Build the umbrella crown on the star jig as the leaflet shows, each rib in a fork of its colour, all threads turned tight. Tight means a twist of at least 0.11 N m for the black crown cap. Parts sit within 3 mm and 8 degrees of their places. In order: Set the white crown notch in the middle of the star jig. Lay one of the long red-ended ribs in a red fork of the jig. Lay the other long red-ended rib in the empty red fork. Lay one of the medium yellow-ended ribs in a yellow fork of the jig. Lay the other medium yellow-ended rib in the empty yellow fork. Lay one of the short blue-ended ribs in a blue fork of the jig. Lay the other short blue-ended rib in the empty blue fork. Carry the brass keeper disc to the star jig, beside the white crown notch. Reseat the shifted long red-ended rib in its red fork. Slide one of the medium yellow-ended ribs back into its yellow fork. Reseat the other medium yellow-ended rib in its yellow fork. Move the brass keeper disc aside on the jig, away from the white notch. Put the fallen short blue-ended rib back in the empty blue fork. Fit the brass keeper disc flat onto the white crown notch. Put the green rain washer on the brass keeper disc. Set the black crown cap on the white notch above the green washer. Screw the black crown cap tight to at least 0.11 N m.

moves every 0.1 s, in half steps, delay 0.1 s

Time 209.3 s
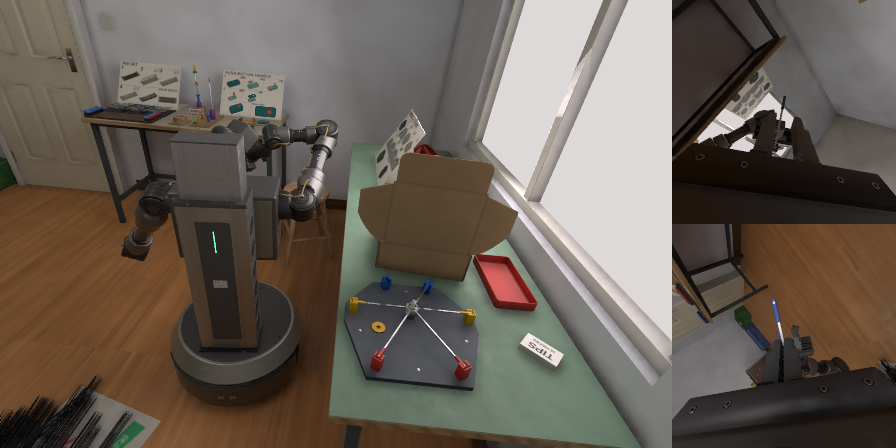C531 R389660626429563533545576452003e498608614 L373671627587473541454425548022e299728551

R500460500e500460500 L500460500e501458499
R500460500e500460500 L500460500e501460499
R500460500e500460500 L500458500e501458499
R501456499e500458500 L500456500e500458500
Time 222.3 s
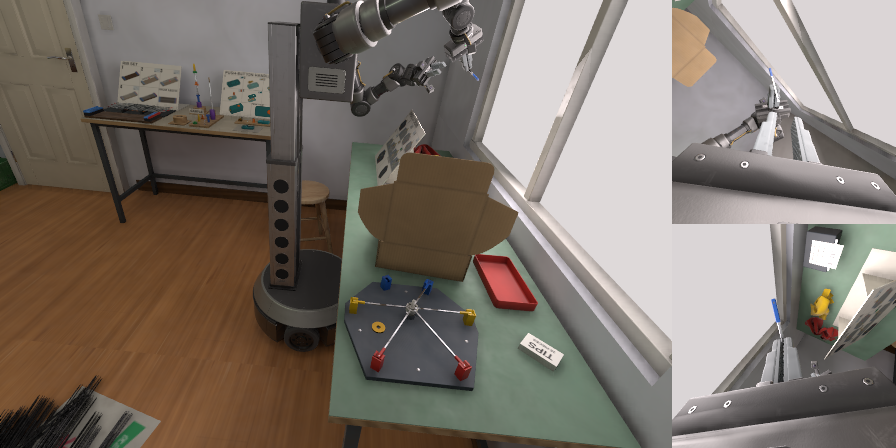C531 R620531566552573544420560495003e575472476 L606535613532473409552425541022e536591694

R550522381504544514500e474518442
R549522377506542511500e471520442
R546522374505542510500
R541520373506542508500
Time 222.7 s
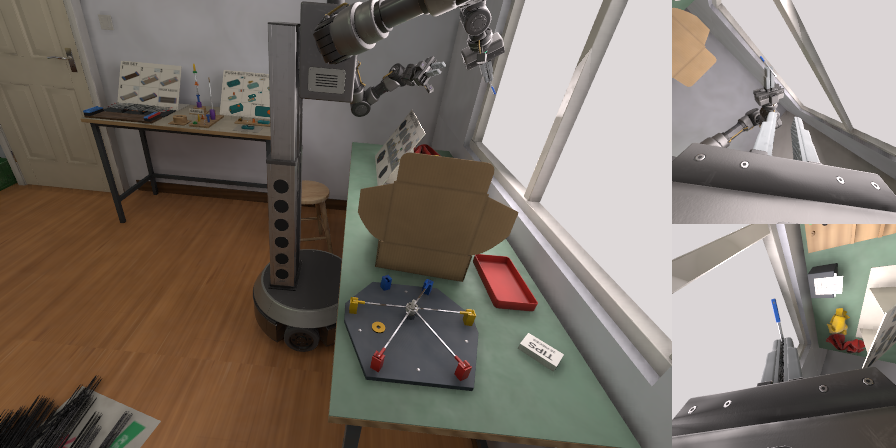C531 R630536540557577530418552523003e569476464 L606535613532473409552425541022e536591694

R537518375506542508500
R534518372507542507500
R533518371506542505500e465520455
R528518372506540505500e465518458
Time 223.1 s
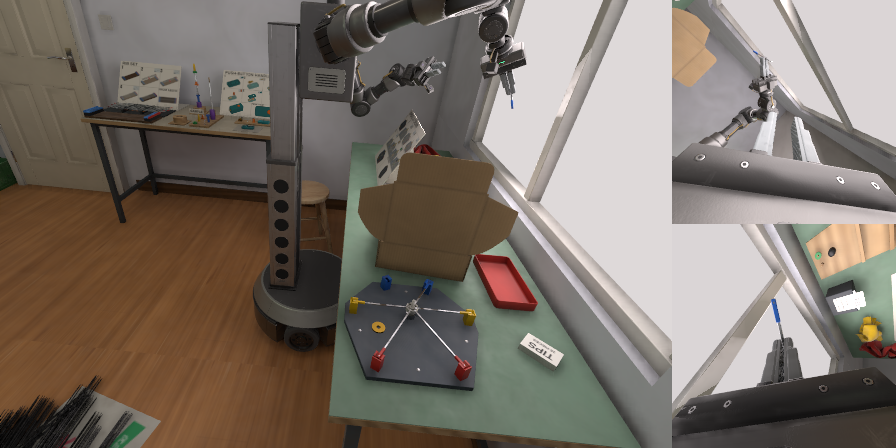C531 R637540513560579516426546549003e562482453 L606535613532473409552425541022e536591694

R524516371506540505500e465518461
R520516367507542504500e465524461
R514518368510542504500e465524464
R509518371510540504500e466522466
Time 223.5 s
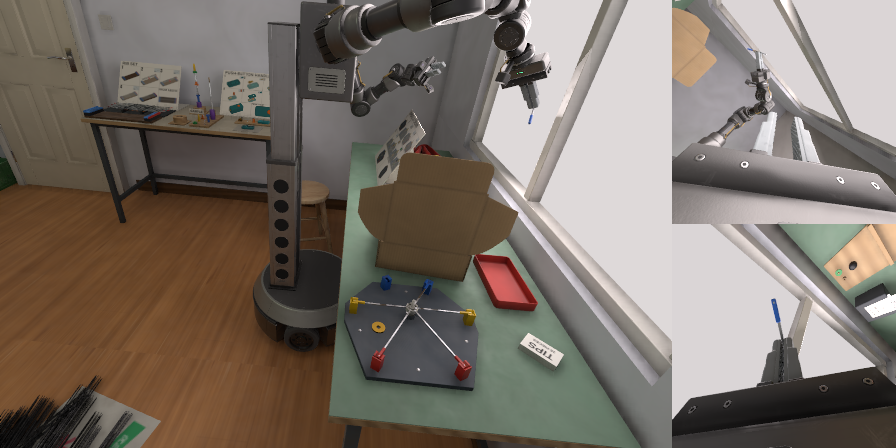C531 R642544486560580503443540572003e555487444 L606535613532473409552425541022e536591694

R503520368510542504500e466522469
R494520371510542504500e464522471
R489522372513542504500e466524472
R481526378516542503500e463524472
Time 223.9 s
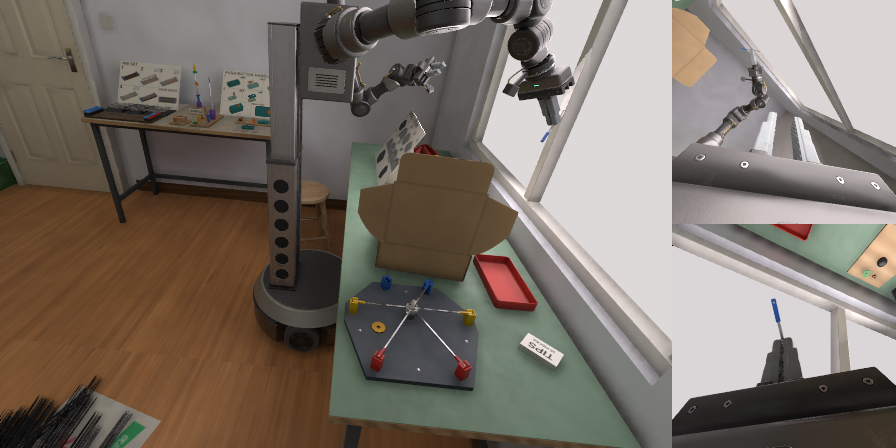C531 R641548459557582493466531589003e547492438 L606535613532473409552425541022e536591694

R472532381517542505500e466524475
R463538386519542506500e463526475
R456542391522542506500e460526475
R448550399523542507500
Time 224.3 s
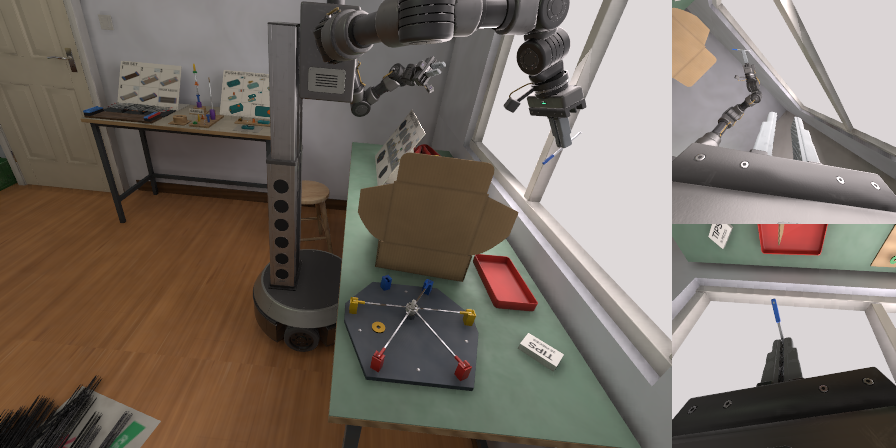C531 R633556435550586489494517598003e539497433 L606535613532473409552425541022e536591694

R440554411527542508500
R432562420529542510500
R428566430528540511500
R423572442528538514500
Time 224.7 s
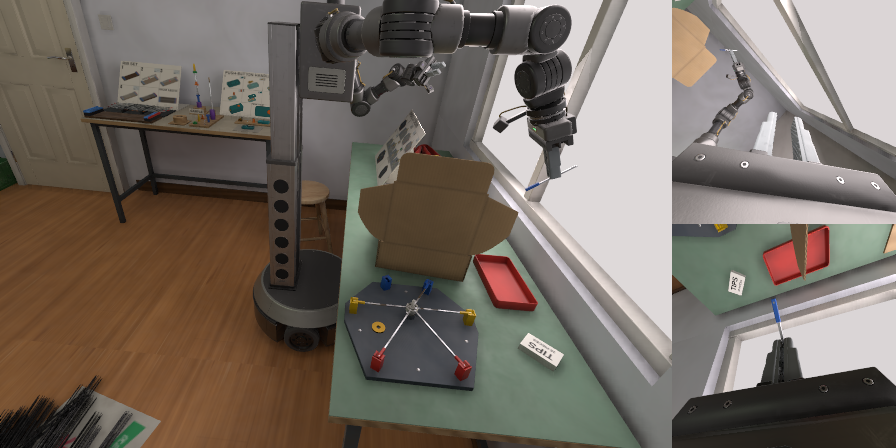C531 R620569417541591493523497597003e531504428 L606535613532473409552425541022e536591694

R419576449528536514500
R414582458529536515500
R412586467528536517500
R408588477525534520500
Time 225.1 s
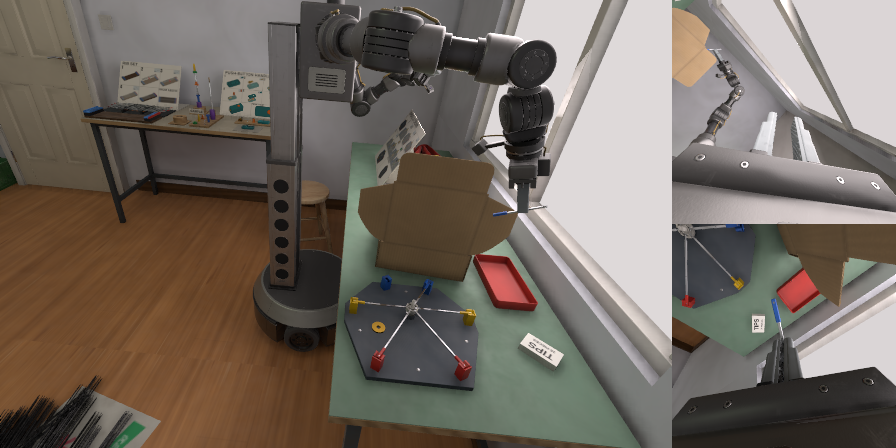C531 R602586408530595503549482585003e525510426 L606535613532473409552425541022e536591694

R407590484524532521500
R405590492522532523500
R402590498520532523500
R402588504516528525500e484516499
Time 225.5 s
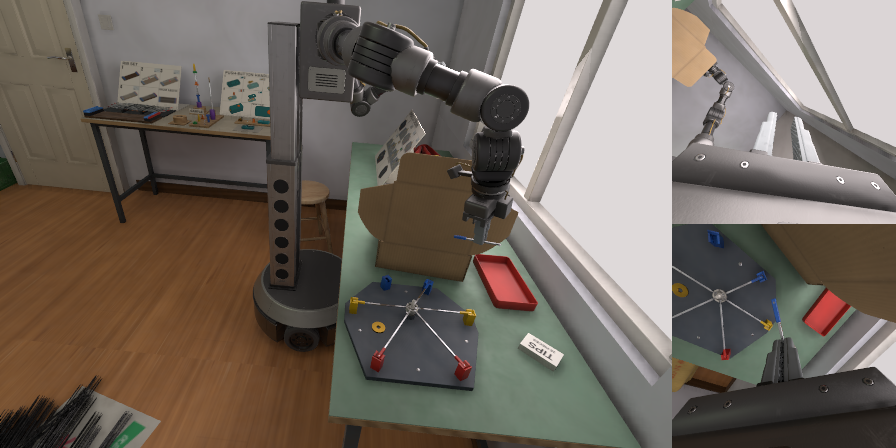C531 R582605406516598513571479567003e520516425 L606535613532473409552425541022e536591694

R401588508513526525500
R402586517510526528500
R402584519507524528500
R413576522504520525500
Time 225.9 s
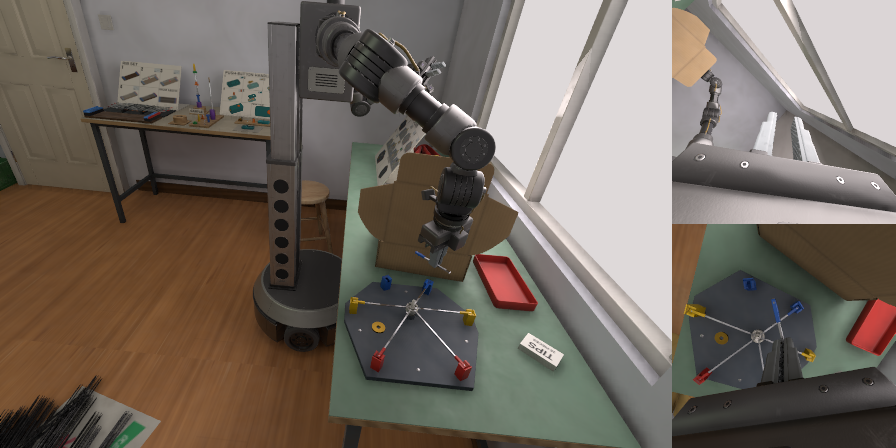C531 R561624409500598519585490551003e518520425 L606535613532473409552425541022e536591694

R426570520503516521500
R453562514502510513500
R475552507500504506500
R492536503
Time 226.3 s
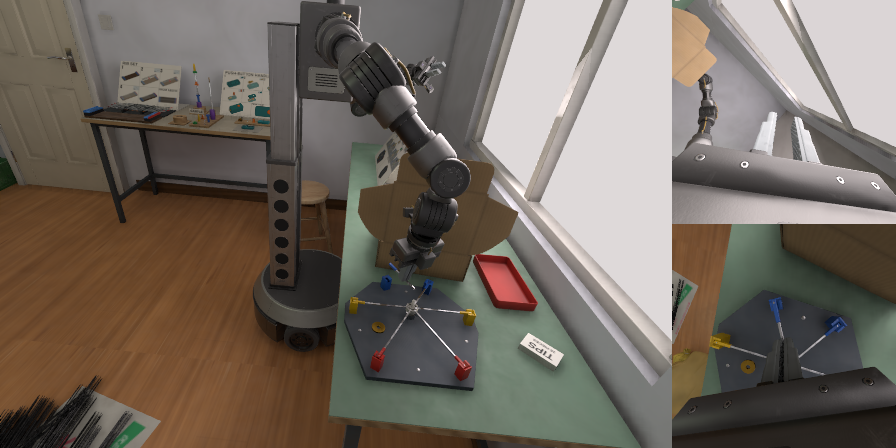C531 R550637412491597521590499544003e520526426 L606535613532473409552425541022e536591694

R497522500
R500510500500500500500
hold
hold
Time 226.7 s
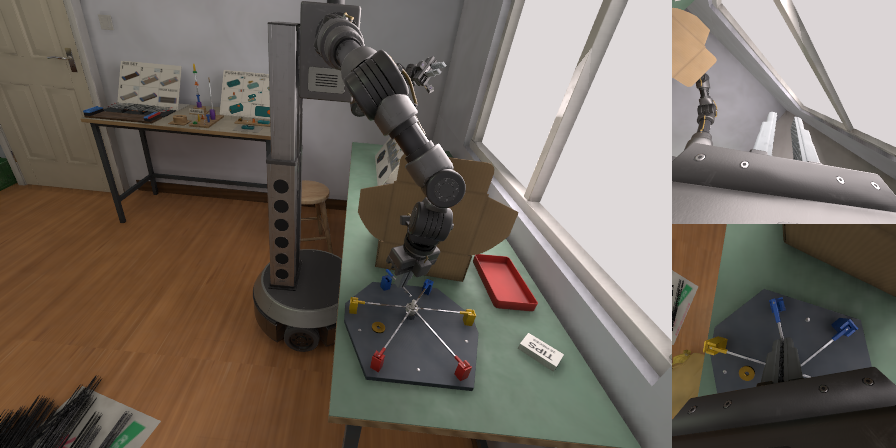C531 R550640412491597520590499544003e521527426 L606535613532473409552425541022e536591694

hold
R501510499
R504520496500498503500
R503522497
R503518500
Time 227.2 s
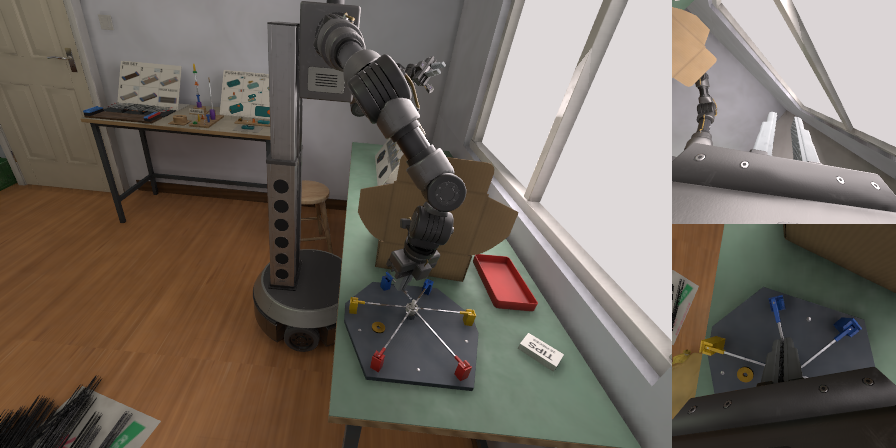C531 R551643411490597521589500545003e525530427 L606535613532473409552425541022e536591694

R500510500
hold
hold
hold
